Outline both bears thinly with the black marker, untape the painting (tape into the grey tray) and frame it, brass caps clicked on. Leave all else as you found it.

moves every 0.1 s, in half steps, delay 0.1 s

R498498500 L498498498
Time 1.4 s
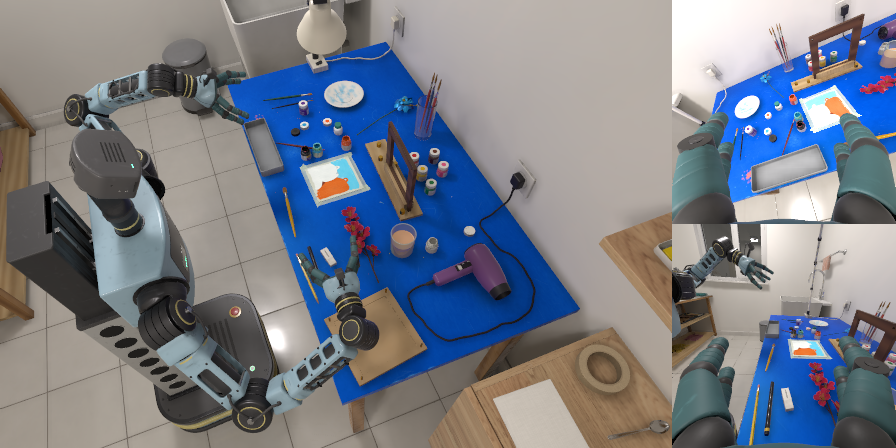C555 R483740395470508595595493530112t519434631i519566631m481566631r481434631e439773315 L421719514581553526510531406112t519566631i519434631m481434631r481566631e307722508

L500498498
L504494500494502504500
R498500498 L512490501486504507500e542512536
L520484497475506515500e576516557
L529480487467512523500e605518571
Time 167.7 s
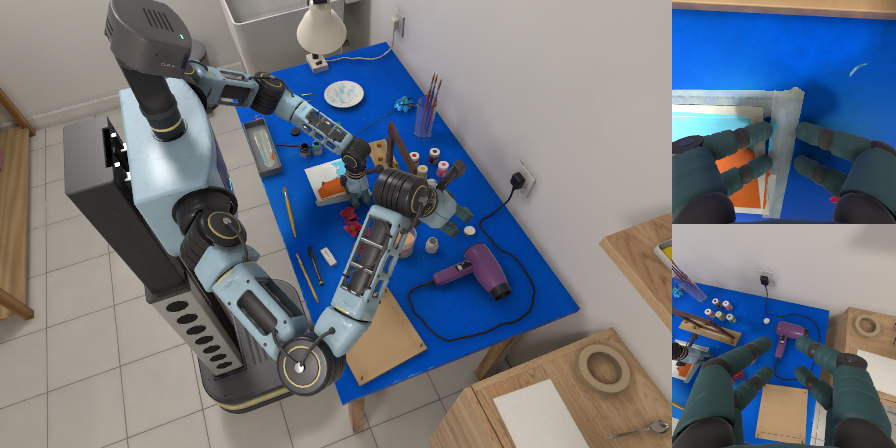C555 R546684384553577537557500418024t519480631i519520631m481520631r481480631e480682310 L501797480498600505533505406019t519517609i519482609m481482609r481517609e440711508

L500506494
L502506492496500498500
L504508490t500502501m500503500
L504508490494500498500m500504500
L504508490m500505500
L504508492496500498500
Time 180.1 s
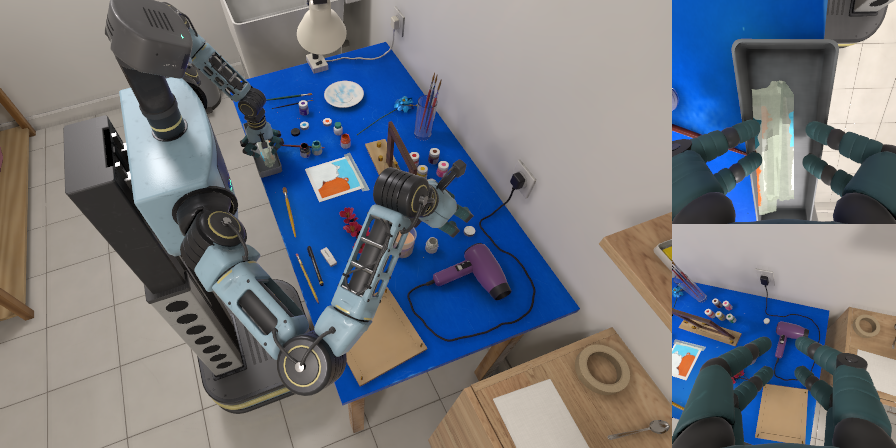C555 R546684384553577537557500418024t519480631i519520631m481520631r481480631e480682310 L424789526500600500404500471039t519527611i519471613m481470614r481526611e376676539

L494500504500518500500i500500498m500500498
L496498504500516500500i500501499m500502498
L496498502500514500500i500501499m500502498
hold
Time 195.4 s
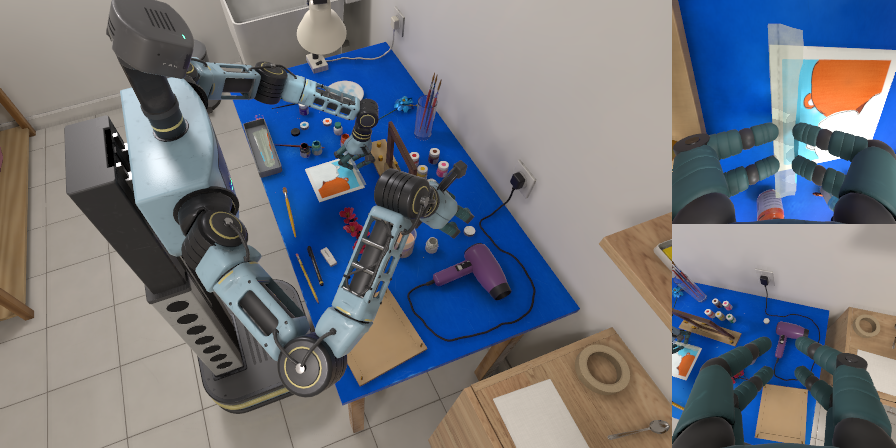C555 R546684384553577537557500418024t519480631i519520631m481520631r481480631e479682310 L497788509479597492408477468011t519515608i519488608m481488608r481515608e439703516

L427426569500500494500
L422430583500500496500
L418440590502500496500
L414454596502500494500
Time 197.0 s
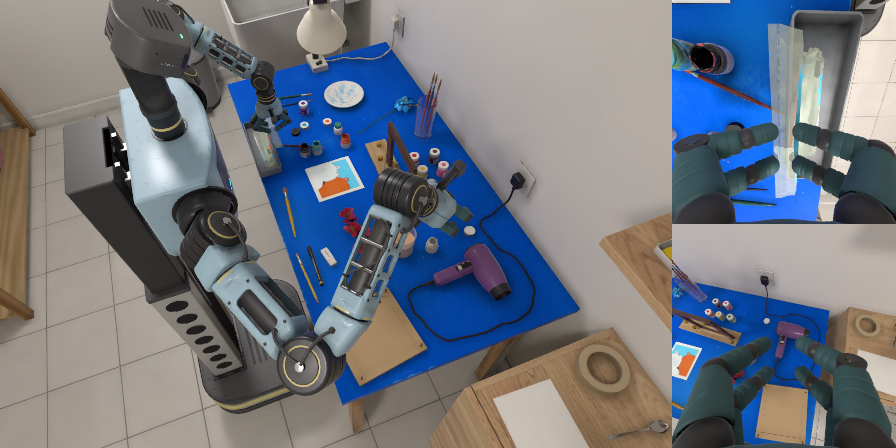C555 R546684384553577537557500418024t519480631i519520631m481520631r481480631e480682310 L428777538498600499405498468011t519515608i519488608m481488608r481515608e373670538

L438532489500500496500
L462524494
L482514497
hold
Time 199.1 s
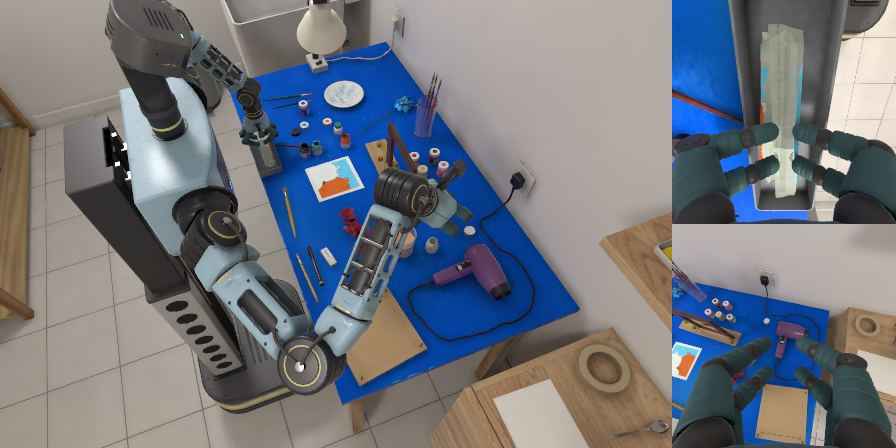C555 R546684384553577536557500418024t519480631i519520631m481520631r481480631e480682310 L421790537500600499405499468012t519516608i519487608m481487608r481516608e375674538

Li500488502m500488502
Lr500506501
hold
hold
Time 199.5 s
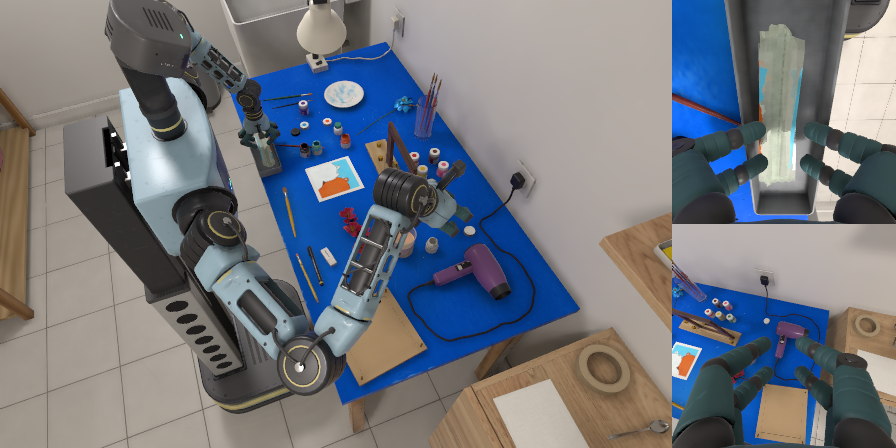C555 R546684384553577536557500418024t519480631i519520631m481520631r481480631e480682310 L421790537500600499405500468035t519525610i519475610m481475610r481525610e375674538

Lm500499500
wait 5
Rt500498501i500503500m500503501r500498501
Rt500487504i500514503m500514504r500487504
Rt500471504i500530503m500530504r500470504
Rt500461500i500540500m500540500r500460500
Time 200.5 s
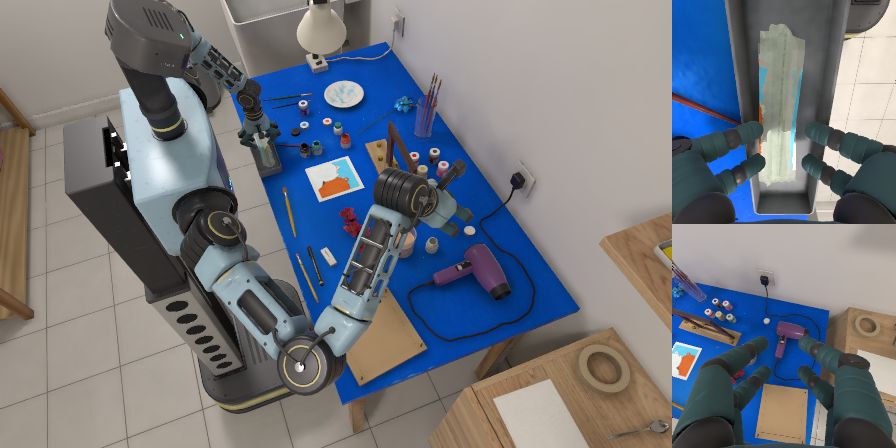C555 R546684384553577536557500418048t519467635i519531634m481531635r481469634e480682310 L421790537500600499405500468036t519526610i519474610m481474610r481525610e375674538

Rt500467497i500535497m500535497r500465497
Ri500522496
Rm500510497
hold
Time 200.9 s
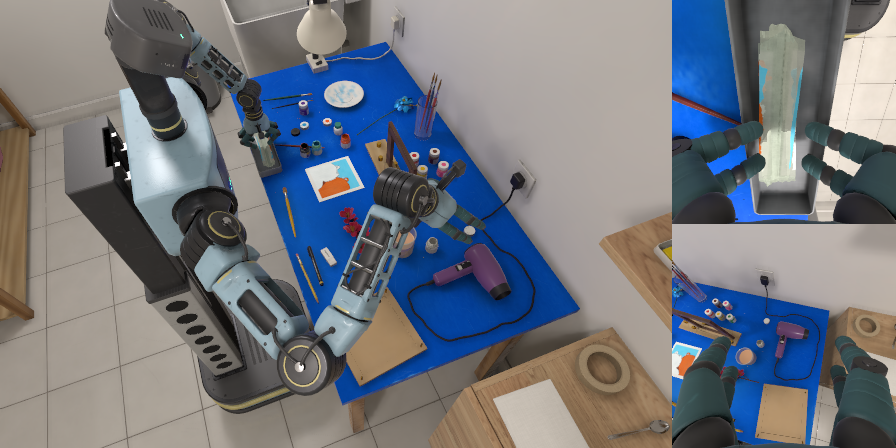C555 R546684384553577537557500418112t519435632i519565632m481565632r481436632e480682310 L421790537500600499405500468036t519526610i519474610m481474610r481525610e375674538

hold
Rt500512499i500489499m500489499r500511499 L500486498500494500500t500489499i500510499m500510499r500490499
Ri500488500 L502474496498486500500
Ri500489499m500489499r500510499 L511464488494478496500t500493499i500509499r500494499
Rt500510500i500489500m500489500r500510500 L521462479490472494500t500496499i500506499m500506499r500495499
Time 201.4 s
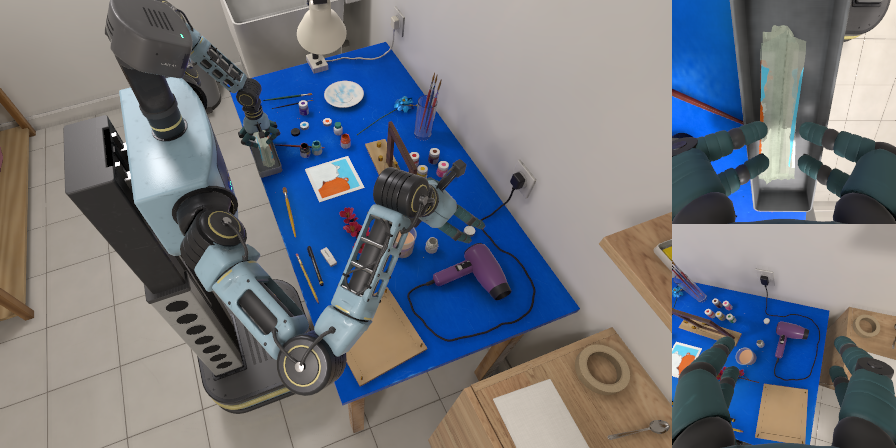C555 R546684384553577536557500418095t519445631i519556631m481556631r481444631e480682310 L421787536500600499407499464019t519517609i519482610m481481610r481518610e374672538

Rt500512496i500488498m500488498r500511499 L535466468488468489500t500498499i500503498m500503498r500497498
Rt500512493i500488493m500488493r500512495 L548472456485464485500t500498500i500502500m500502500r500497500
Rt500515485i500487487m500487487r500511489 L558478449483464481500t500499500i500503499m500503499r500498499
Rt500515484i500484483m500483483r500517482 L563482445483462479500t500500501i500500501m500500501r500500501
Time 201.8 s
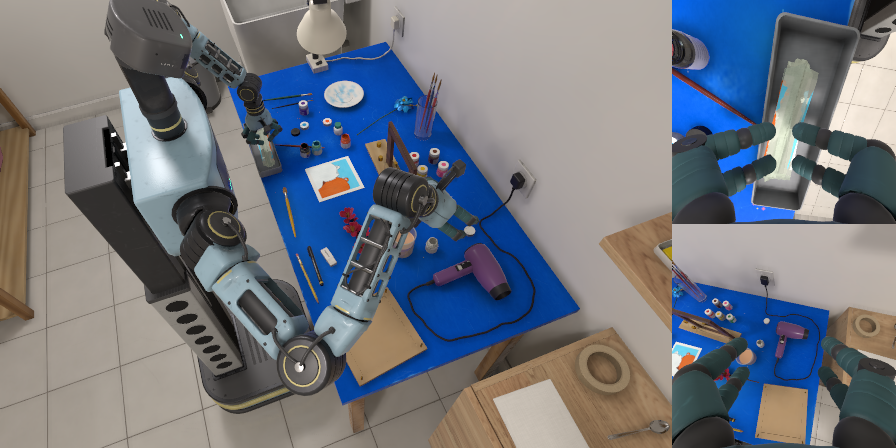C555 R546684384553577536557500418068t519458626i519543628m481543628r481456629e480682310 L428782531507600493415502447013t519514609i519485609m481485609r481515609e373670538

Rt499513487i500486486m500486486r500515485 L565482443483462477500m500501500r500499500
Rt500509491i500489489m500489489r500512488 L565482441483462477500i500499500
Rt500509495i500491493m500491493r500509492 L565482441481462477500
Rt500510498i500492496m500492496r500508495 L565484441481462477500
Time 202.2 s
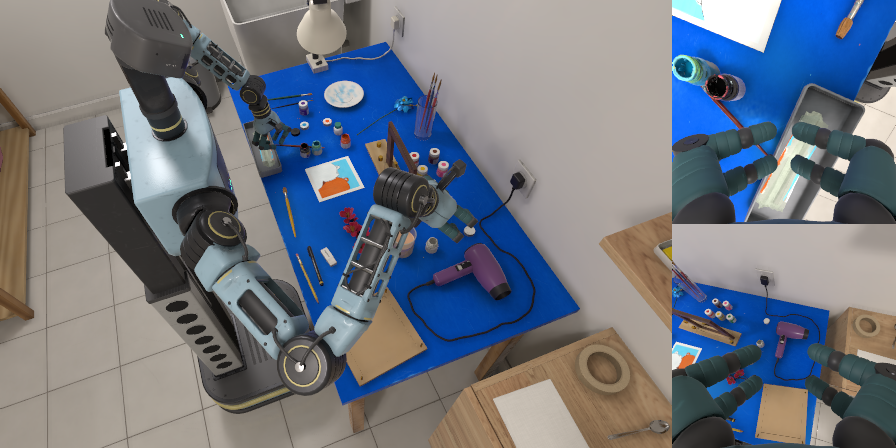C555 R546684384553577537557500418036t519474610i519527612m481527612r481473612e480682310 L439779521521597486429506430013t519514610i519486609m481486609r481514609e374672538

Rt500510499i500490498m500491498r500509497 L565484439481462479500
Rt500505500i500494499m500494499r500508499 L567482437483460481500
Rt500504500i500495500m500495500r500505500 L573480433483460483500
Ri500496500m500495500r500505500 L577480429483458487500
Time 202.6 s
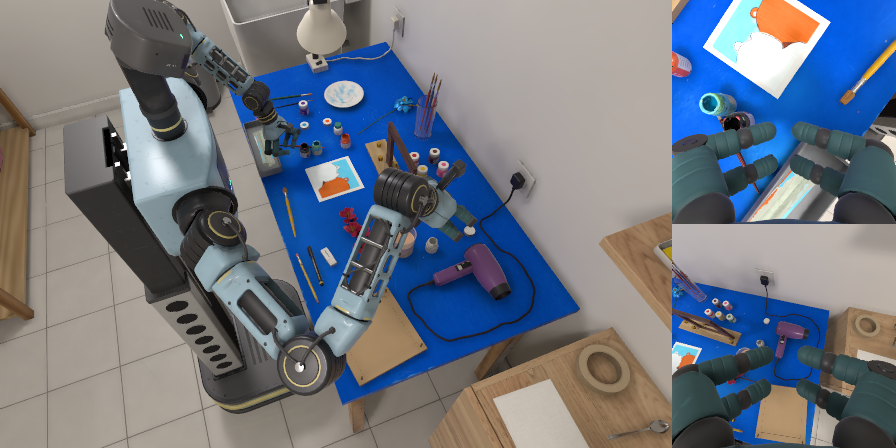C555 R546684384553577536557500418017t519484609i519518609m481518609r481482609e480682310 L450777512535592483447505416013t519514610i519486609m481486609r481514609e377676539

Rt500502499i500498499m500498499r500502499 L583478426482456493500e550544508
Rt500505497i500493496m500493496r500506496 L588478422484456497500e564550507
Rt500500501i500499500m500499500r500501500 L592476420486456503500
Rt500499501 L592476418486458509500
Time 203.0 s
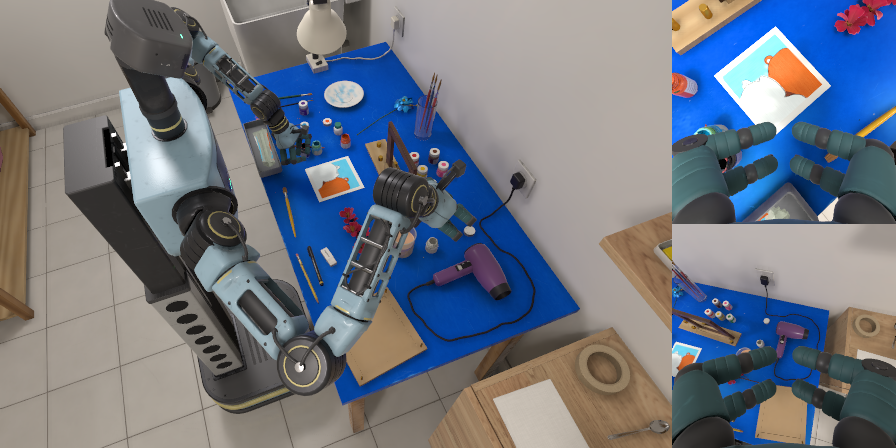C555 R546684384553577536557500418009t519488607i519513607m481513607r481486607e480682310 L464773499542589484469498405013t519514610i519486609m481486609r481514609e387684540

Rr500499502 L594474418485458517500
L592474418485460521500
L590474420487464525500m500499500
L588476422487466529500e628542460
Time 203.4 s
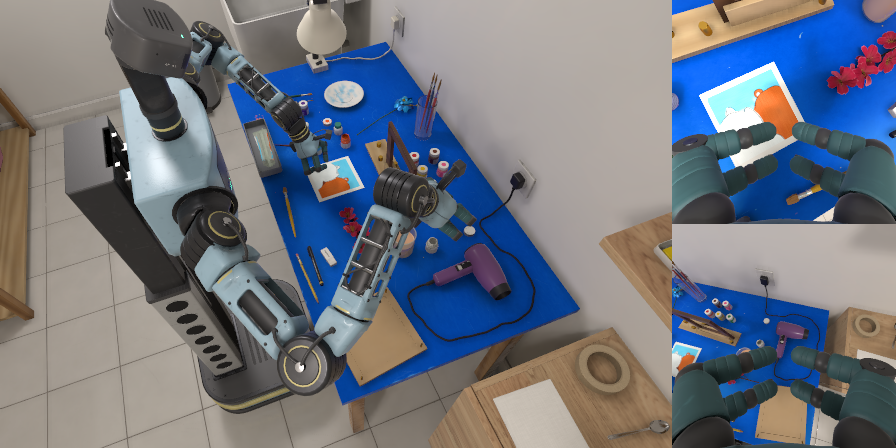C555 R546684384553577536557500418011t519486609i519514609m481514609r481486609e480682310 L480770486537592486493488401013t519514610i519486609m481486609r481514609e405694537

L587476424489468532500
L587476426487470533500
L585476428489472532500
L579476429487472531500
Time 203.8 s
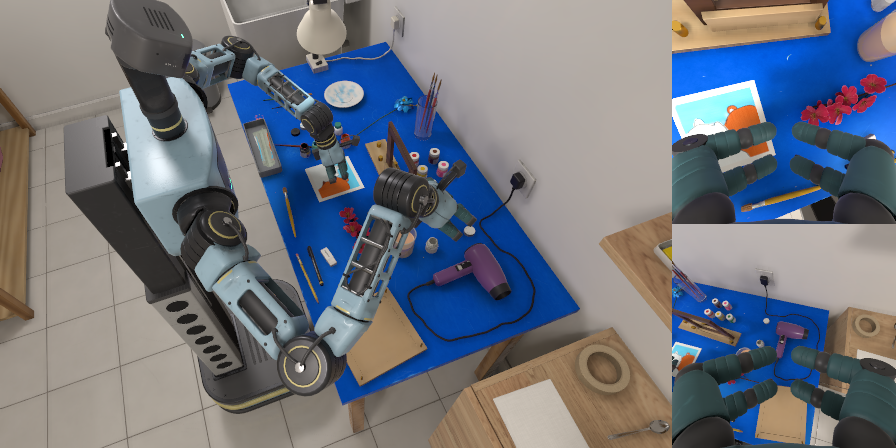C555 R546684384553577536557500418012t519486609i519514609m481514609r481486609e480682310 L495766474522596485514481403013t519514610i519486609m481486609r481514609e426700528

L573478435489474528500
L561482445491478526500
L540486464493486516500
L519492481
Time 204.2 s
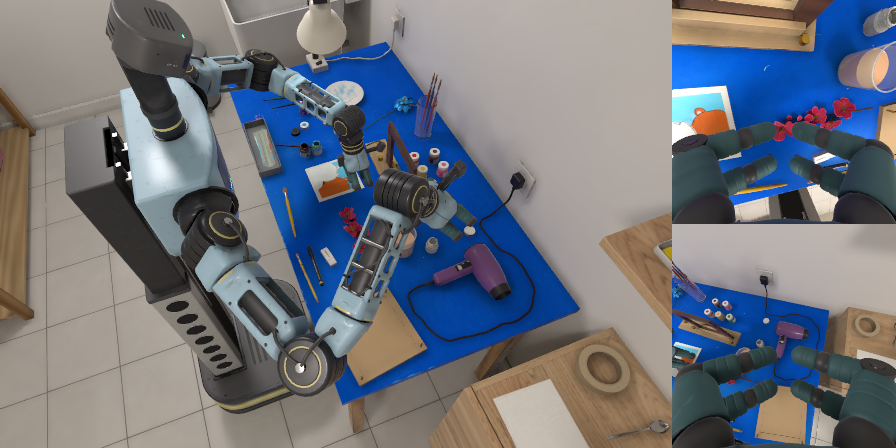C555 R546684384553577536557500418012t519486609i519514609m481514609r481486609e479682310 L506763463508598481530479407013t519514610i519486609m481486609r481514609e440701516

hold
hold
hold
hold
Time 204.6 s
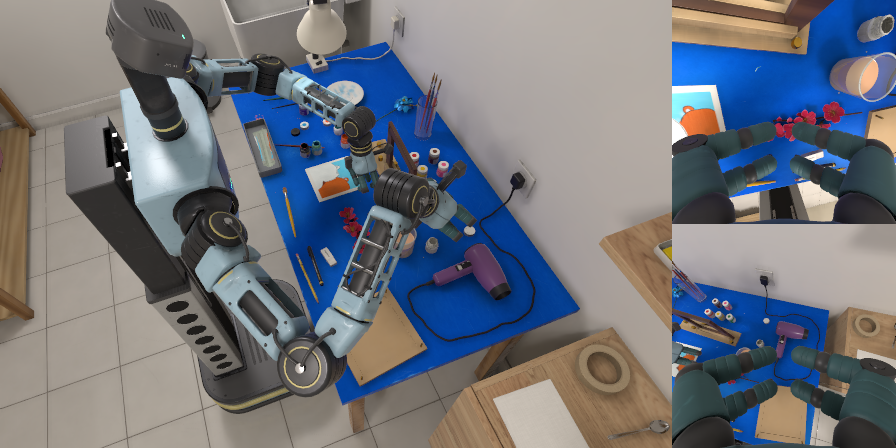C555 R546684384553577537557500418012t519486609i519514609m481514609r481486609e479682310 L508762462507598480533479408013t519514610i519486609m481486609r481514609e441701515

hold
hold
L496500504
hold
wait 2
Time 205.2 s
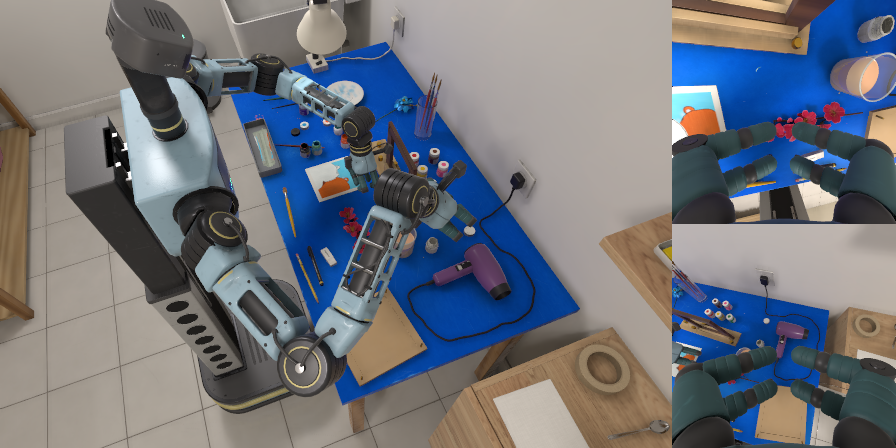C555 R546684384553577537557500418012t519486609i519514609m481514609r481486609e479682310 L508763462507598480532479408013t519514610i519486609m481486609r481514609e441701516

hold
B500503500
B500512500
B500526500
B499540500
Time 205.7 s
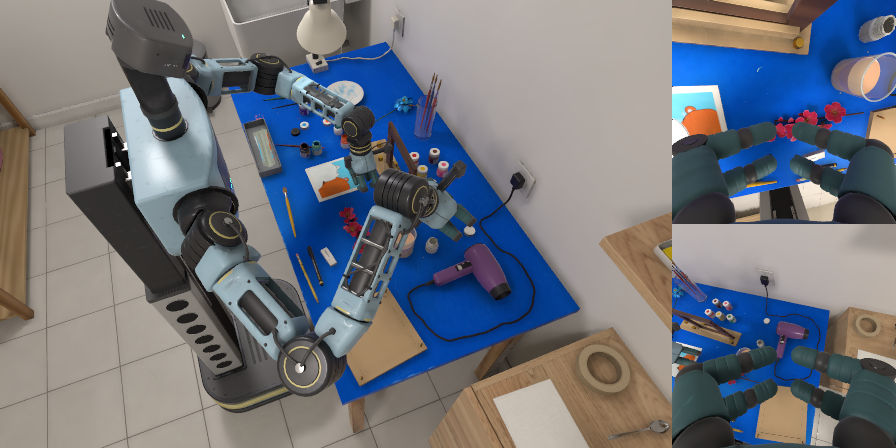C555 R546685385553576537557501418012t519486609i519514609m481514609r481486609e478682315 L507763464507598480532479408013t519514610i519486609m481486609r481514609e439701520

B499551501
B499559501
B500564501
B499565501
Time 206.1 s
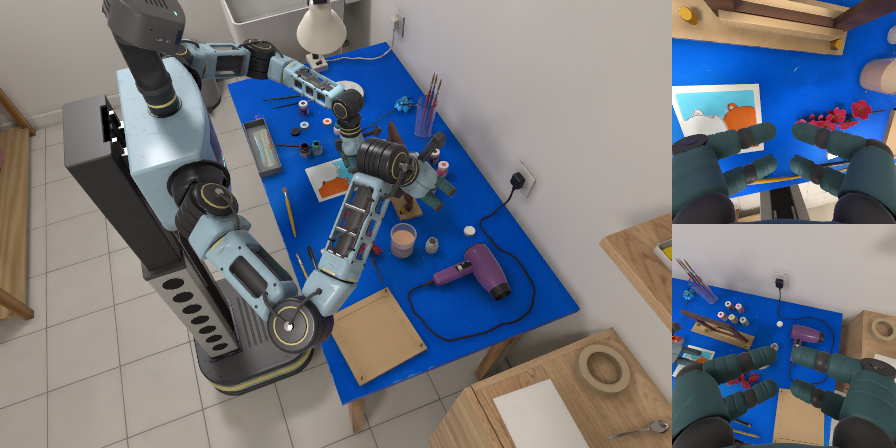C555 R538684408553577537557500418012t519486609i519514609m481514609r481486609e470682337 L499763486507598480533479408013t519514610i519486609m481486609r481514609e430701543

B499564501
B499559500
B500552500
B500542501
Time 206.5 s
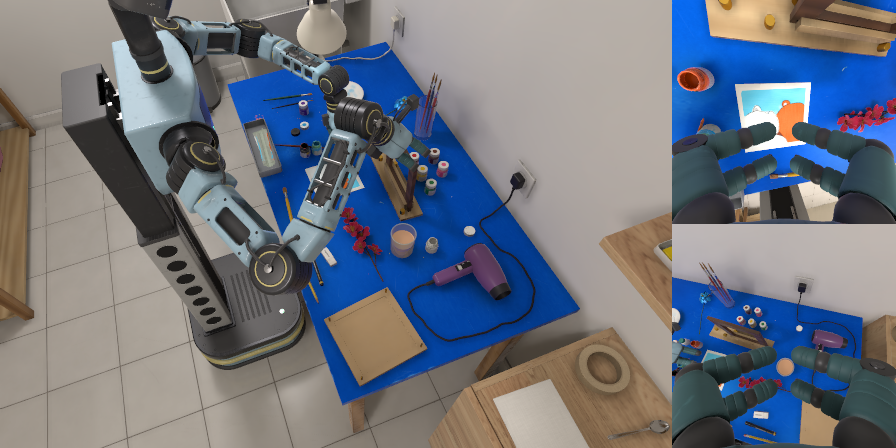C555 R529684432553577537557500418012t519486609i519514609m481514609r481486609e461682360 L490763510507598480533479408013t519514610i519486609m481486609r481514609e422701566

B499530501
B499515500
hold
hold
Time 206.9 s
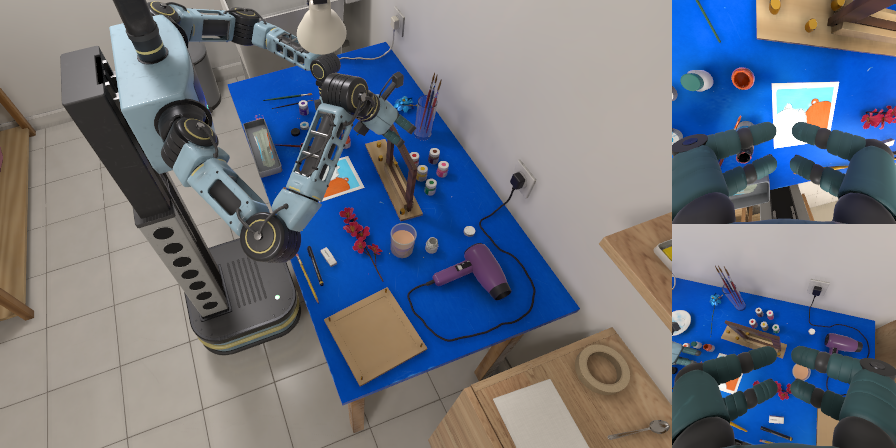C555 R525684443553577536557499418012t519486609i519514609m481514609r481486609e458682368 L486763521507598479533478408013t519514610i519486609m481486609r481514609e419701573

hold
hold
hold
hold
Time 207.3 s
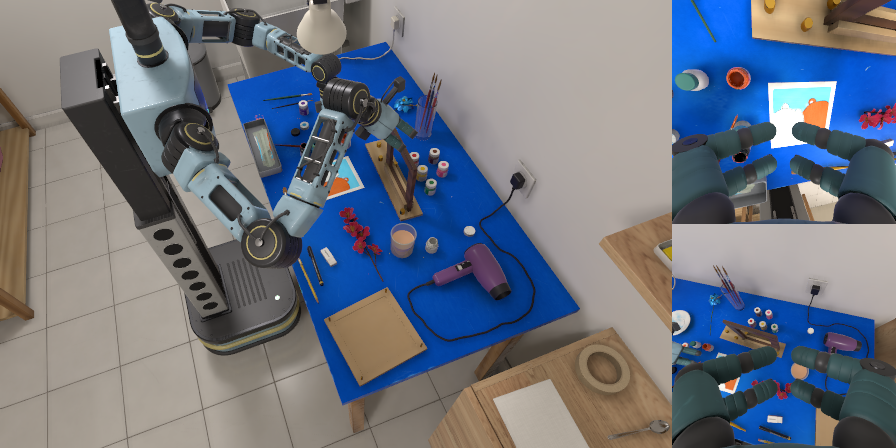C555 R526685441553577537557500418012t519486609i519514609m481514609r481486609e459682368 L487763519507598480533479408013t519514610i519486609m481486609r481514609e419701573

hold
hold
hold
hold
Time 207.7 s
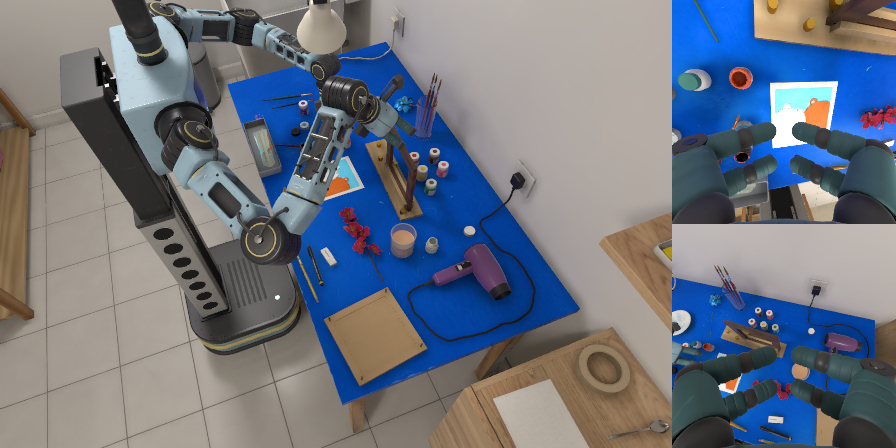C555 R525684441553577537557500418012t519486609i519514609m481514609r481486609e459682368 L486763520507598480533479408013t519514610i519486609m481486609r481514609e419701573

hold
R494504506 L498506502
R487536519498502508500 L498538500
R478574535497504516500 L500576498
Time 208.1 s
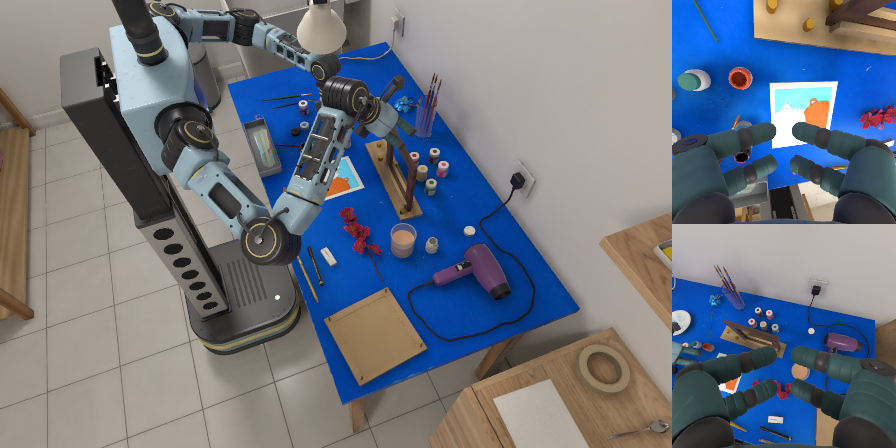C555 R525685442553577537557500418012t519486609i519514609m481514609r481486609e459682368 L487763520507598480533479408013t519514610i519486609m481486609r481514609e419702573

R470602549495506522500 L500598498
R468614555495506524500 L500600498
R466616555495506526500 L498586500
R464618554495506526500 L496568500
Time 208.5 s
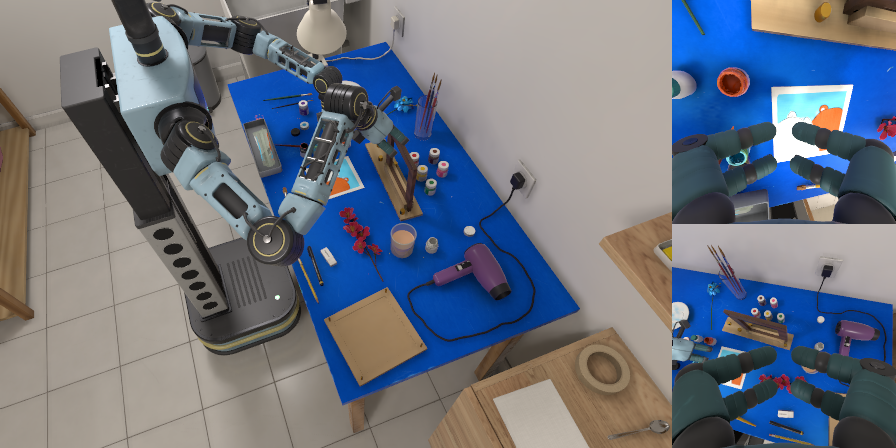C555 R521701449544583533554505416012t519486609i519514609m481514609r481486609e461689372 L487778519506598480533479408013t519514610i519486609m481486609r481514609e419708568

R464616554495506526500 L496542500
R464618554495506526500
R466616555495506526500
R466618555495506526500
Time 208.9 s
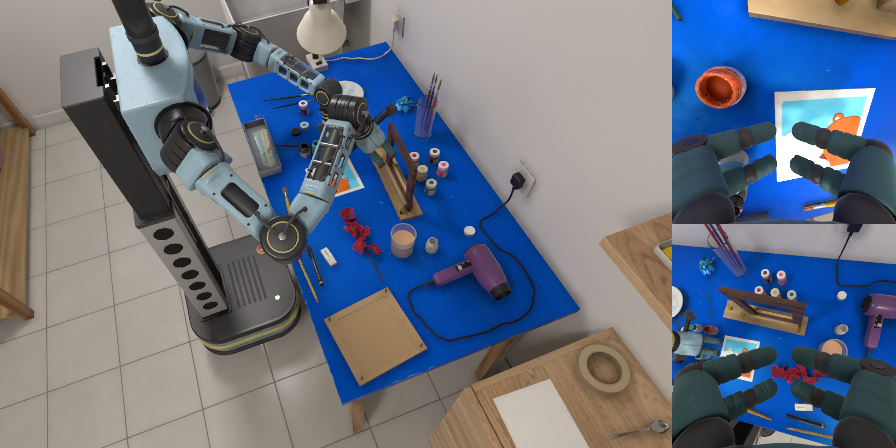C555 R516721458533590529550510414012t519486609i519514609m481514609r481486609e464697379 L487785519507598480533479408013t519514610i519486609m481486609r481514609e418710566

R466616555495506526500
R464616554495506524500e508546552
R463616556495506524500
R466616555495506524500
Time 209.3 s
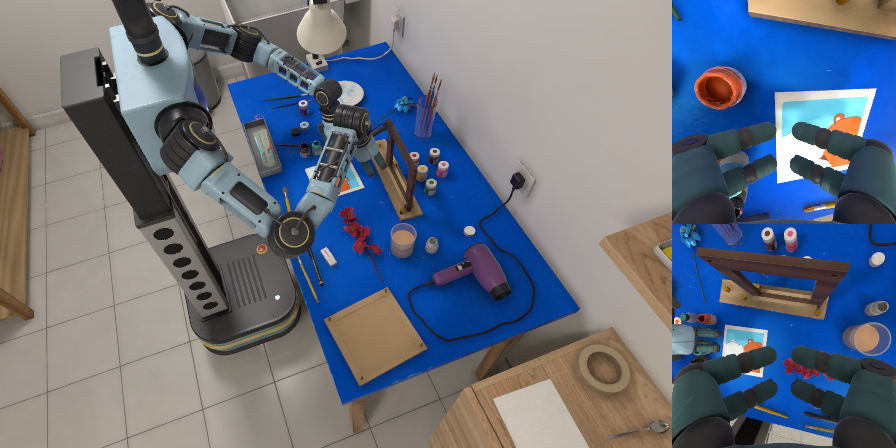C555 R510741467520595526545515412012t519486609i519514609m481514609r481486609e465705387 L487785519507598480533479408013t519514610i519486609m481486609r481514609e418710566

R466618555495506524500
R466618553495506524500
R468616555495506524500
R468614551495506524500
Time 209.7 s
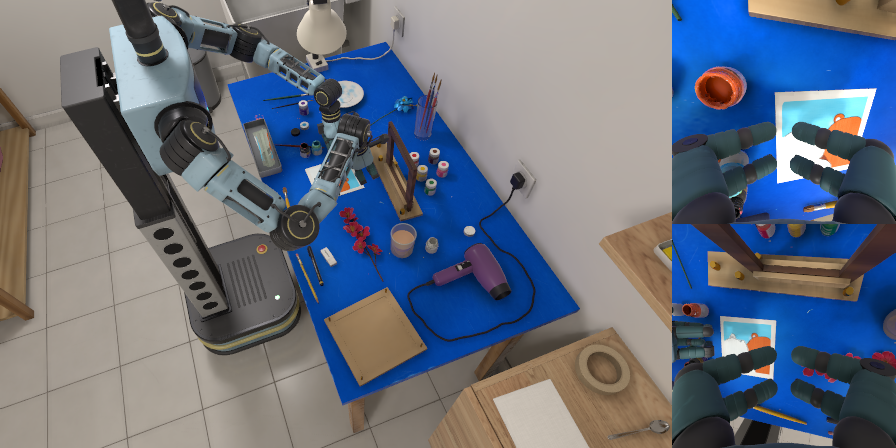C555 R505761476507597522540518410012t519486609i519514609m481514609r481486609e464713398 L487785519507598480533479408013t519514610i519486609m481486609r481514609e418710566

R470606547495506522500 L498500500
R474596539497504518500
R481582527497504512500e494518546
R487568515
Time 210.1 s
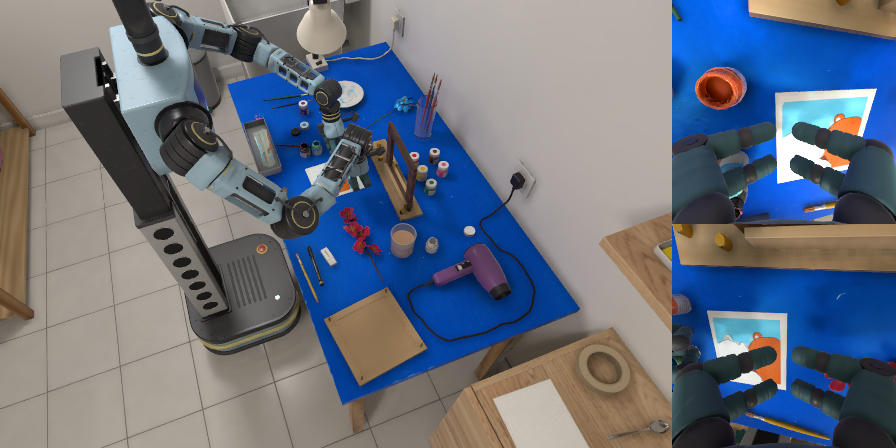C555 R500778484495598520535520408012t519486609i519514609m481514609r481486609e463718408 L487786519507598480533479408013t519514610i519486609m481486609r481514609e418710566

R494544506500502502500
hold
R498506500
hold
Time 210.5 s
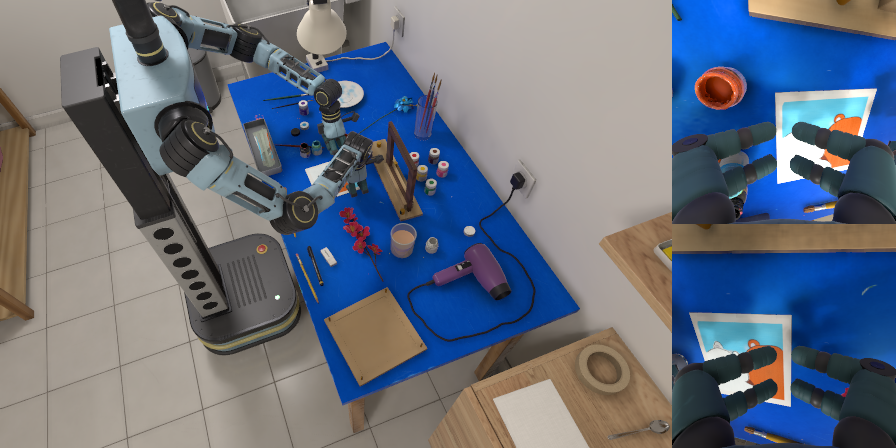C555 R499786485493598519533521408012t519486609i519514609m481514609r481486609e462719410 L487786519507598480533479408013t519514610i519486609m481486609r481514609e418710566

hold
hold
hold
hold
R500498498 L498498498
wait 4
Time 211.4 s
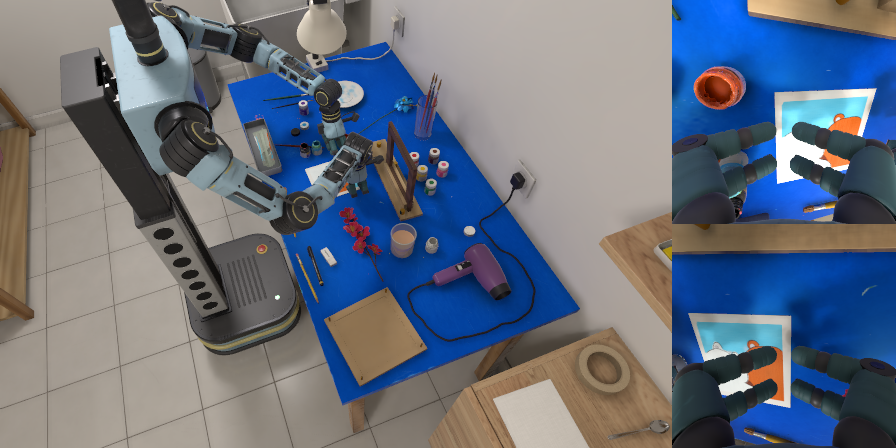C555 R499786485493598519533521408012t519486609i519514609m481514609r481486609e462719410 L487786519507598480533479408013t519514610i519486609m481486609r481514609e419710566

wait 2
R498516502 L498516498500498500500
R500532504 L500534498e507506482
R500546506 L500548496
R500548506 L500550498
R498542504 L498542498
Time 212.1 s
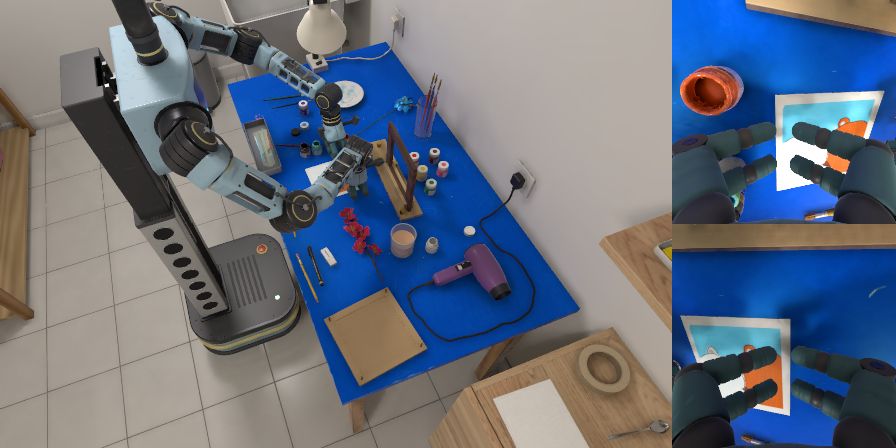C555 R500791486493598519533521408012t519486609i519514609m481514609r481486609e461720413 L487791519507598480534479408013t519514610i519486609m481486609r481514609e419711563

R498532502 L498532498
R498520500 L498520498
L498510500
R498502500
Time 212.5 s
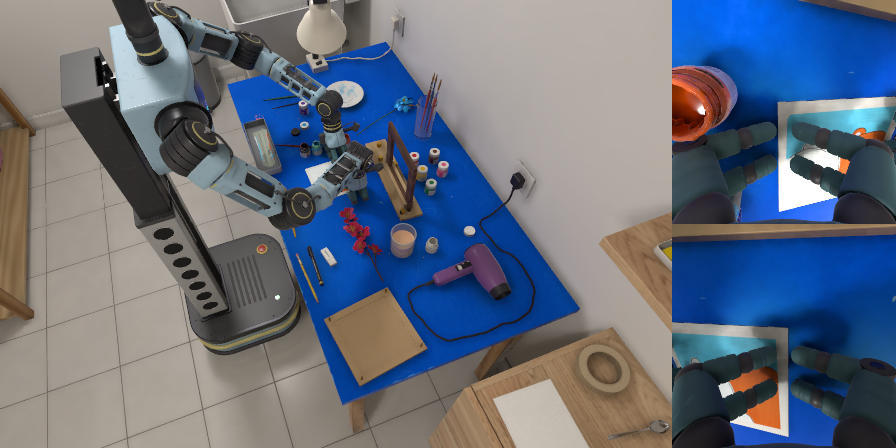C555 R500796486493598519533521408011t519486609i519514608m481514608r481486609e461721415 L487796518507598480534479408013t519514610i519486609m481486609r481514609e420713560

hold
Ri500501502m500501501 L498500500502500500500i500500501m500500501
Rm500501502
hold
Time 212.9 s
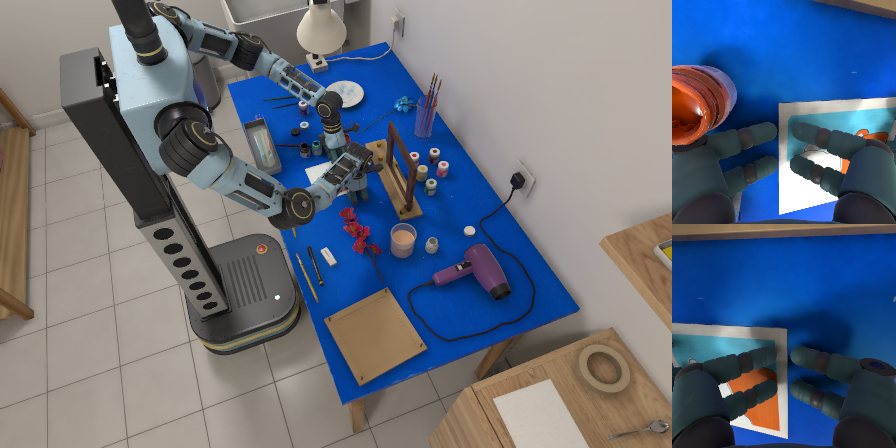C555 R500796486493598519533521408011t519486609i519514608m481514608r481486609e461721415 L487796518507598481534479408012t519514610i519486609m481486609r481514609e420713560

Ri500501502
R498502502i500501502 L498500498
R496502506 L500500494
R494502510500498500500 L502500490i500500501
R493502514i500502503m500502502 L503500488
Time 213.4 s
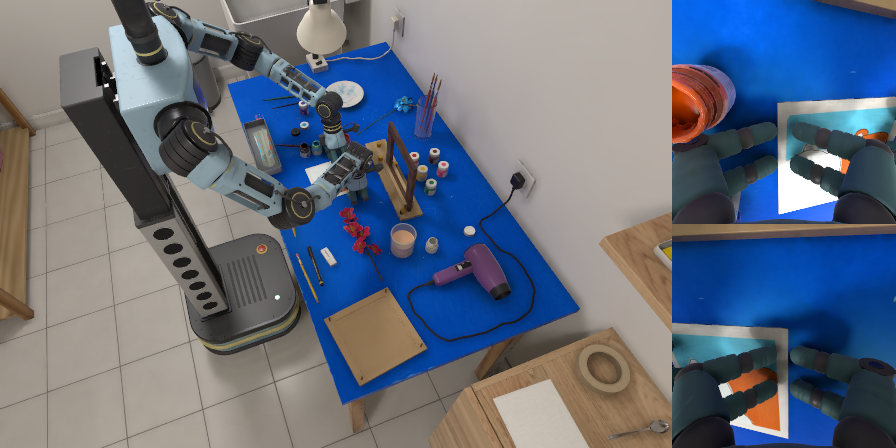C555 R500796486493598519533520408011t519486609i519513608m481513608r481486609e461721416 L487796518507598481534480408012t519514610i519486609m481486609r481514609e420713560

R493500514 L503500488
R493500514 L503500488
Rm500502502 L502500490
Rm500501502 Li500500501m500500501
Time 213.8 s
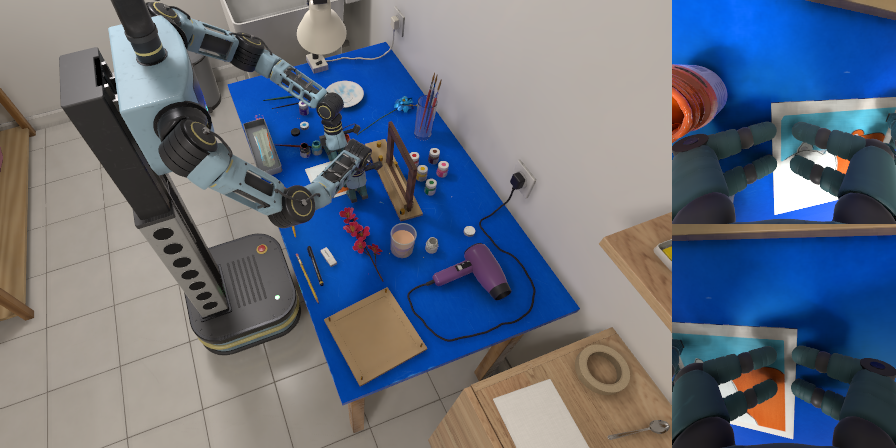C555 R499796488493598519534520408013t519486609i519516610m481516610r481486609e461721417 L488796517507598481534480408013t519514610i519485610m481485609r481514609e421713559

R496504508 L502502492
Rm500499501
Ri500498501m500498501 Li500502500m500502500
hold
R496502506m500497500 L500500494i500503499m500503499
R496488506i500497501 L500486494m500504499
R496470506i500497500 L500468494i500504499
